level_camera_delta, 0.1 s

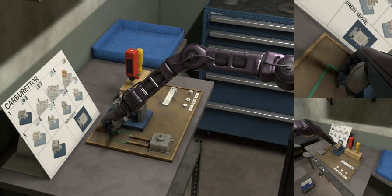R -122 1096 1507, 0 100 0, -91 0 41, 0, tips 15 32 90, 16 45 91, 5 37 55, -8 34 50, -18 33 45. Base. Camera 2002, 1 53 85, 100 -1 0

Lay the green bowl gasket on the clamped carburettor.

R500499500500500500500t501504498i501497498m500500500r499501500l500500500 B500500500
